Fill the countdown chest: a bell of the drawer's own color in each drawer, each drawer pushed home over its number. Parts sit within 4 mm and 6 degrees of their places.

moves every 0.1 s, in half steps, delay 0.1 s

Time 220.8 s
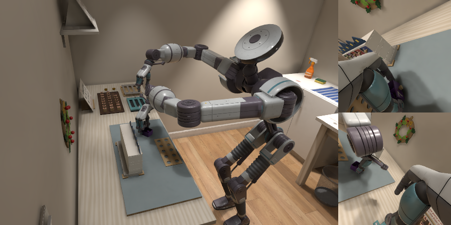C530 R461677634495600493440492420036t522519653i521597655m509555593e571632722 L469719564514599493550499586030t522477653i522408655m509446592e530644493

hold
Lt501492499i501508499m500500497
Lt501487498i501512498m500501496
hold
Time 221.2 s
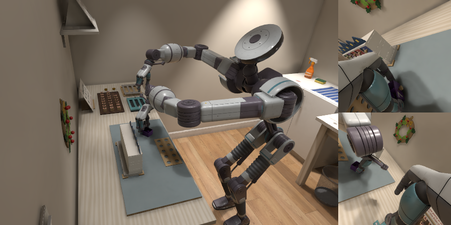C530 R461677634495600493440492420036t522519653i521597655m509555593e571632722 L469719564514599493550499586028t521476653i522410655m509446591e530644493

Lt501486498i501514497m500500496
Lm500500496
L500494500500502500500m500500496
L501484498t501486498m500500496
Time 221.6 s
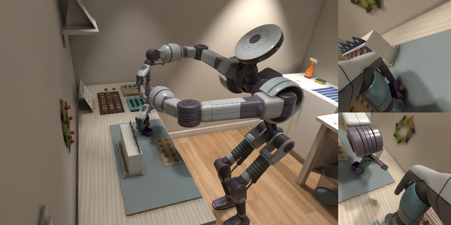C530 R461677634495600493440492420036t522519653i521597655m509555593e571632722 L469719564514599493551499586026t521475653i522411655m509446586e530644493

L502474494500510500500
L504466487500524500500m500500496
L507464477500540500500
L508470467501554498500e514454423
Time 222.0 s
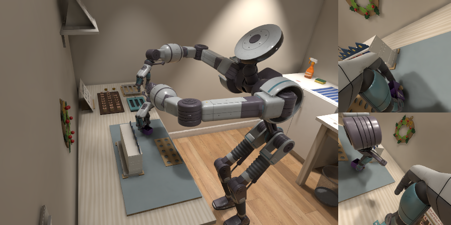C530 R461677634495600493440491420036t522519653i521597655m509555593e571632722 L470713562512599491560500580026t521475653i522411655m509446581e530641490

L510480461501564498500m500498498e520454412
L511488459501568498500e527464402
L513494458500570500500e535472398
L513496458500570500500e542476396
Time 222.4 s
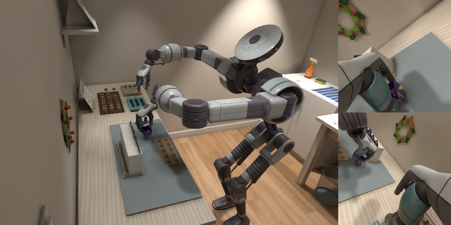C530 R461677634495600493440491420036t522519653i521597655m509555593e571633722 L472710555508599486588500547027t521475653i522411655m509444579e534632473

L513498458501570498500e545478399
L513500458503570499500e549488400
L512500457503570499500e556488398
L512496457503570499500e558490405
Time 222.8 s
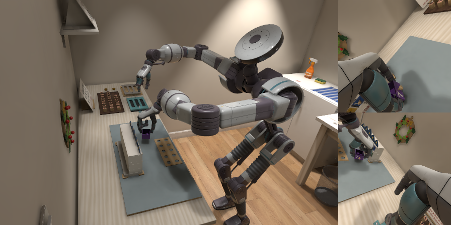C530 R461677634495600493440491421036t522519653i521597655m509555593e571633722 L474709547500599483600500500027t521475653i522411655m509444579e542628454

L512496456503570499500e560490412
L512500456503570499500e560490418
L508496454502570501500e559482427
L510500455503572499500e553480439
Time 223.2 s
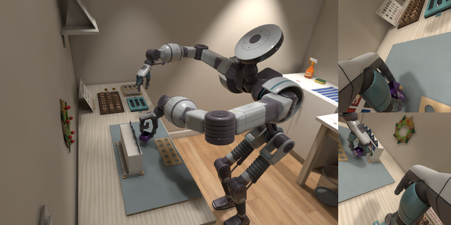C530 R461677634495600493440491420036t522519653i521597655m509555593e571632722 L476708538492598485588500453027t521475653i522411655m509444579e553625437

L510500457503568499500e544466455
L502496461503558499500e533460471
L499496464503552499500e523474480
L494498467503548499500e519510479
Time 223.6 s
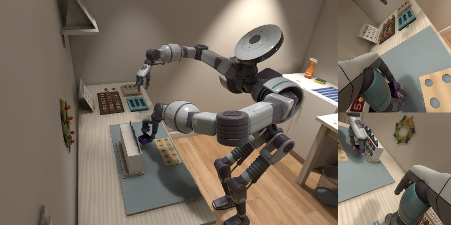C530 R461677634495600493440491420036t522519653i521597655m509555593e571633722 L477708530485598490560500420027t521475653i522411655m509444579e562619427

L488500467503546499500e515536480
L483500474503534499500e506538489
L483502482501520498500e502530494
L486498491e497512501
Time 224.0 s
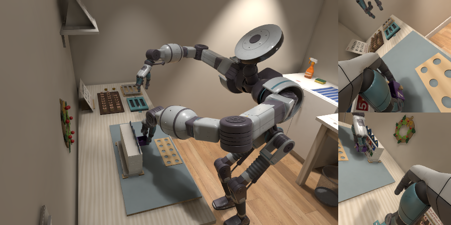C530 R461677634495600493440492420036t522519653i521597655m509555593e571632722 L475708525483598495535501406027t521475653i522411655m509444579e565623424

hold
hold
L500502500
hold
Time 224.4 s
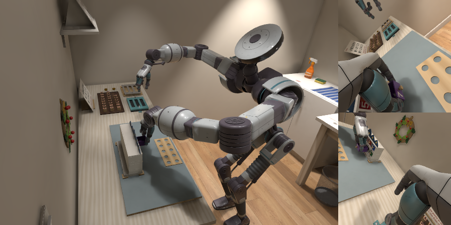C530 R461677634495600493440492420036t522519653i521597655m509555593e571632722 L474707524484599495534501406027t521475653i522411655m509444579e565624424

hold
hold
L500498500500502500500
L496498501
L492498499
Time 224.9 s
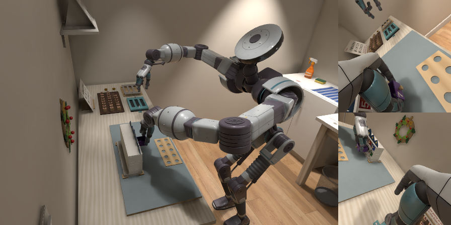C530 R461677634495600493440492420036t522519653i521597655m509555593e571632722 L474707524484599495533501406027t521475653i522411655m509444579e565625424

L490500499
L489500496
L489500496
L490500497499500504500
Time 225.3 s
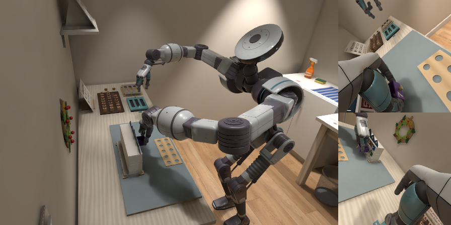C530 R461677634495600493440492420036t522519653i521597655m509555593e571632722 L472707524484599495533501406027t521475653i522411655m509444579e564626425

L494500498496502511500
L499500497493500517500
L499500497491500522500
L496500499493500523500t502486498e504470499
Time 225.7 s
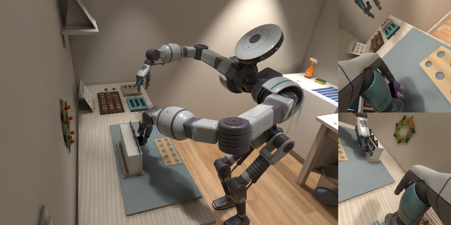C530 R461677634495600493440492420036t522519653i521597655m509555593e571632722 L470707523478597493532500405027t521475653i522411655m509444579e564625424

L494500498494500519500
L492500498495500515500
L490500497496500513500
L490500497496500511500
